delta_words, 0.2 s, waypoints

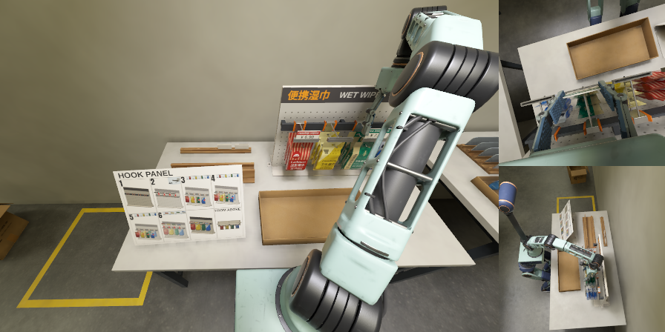R 439 370 492, 0 96 -28, -100 -1 -2, 77. Base. Camera 714, 0 75 66, 100 0 0

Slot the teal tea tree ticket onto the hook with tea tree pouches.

R down 6 tipaway 0 close 2 B500500500
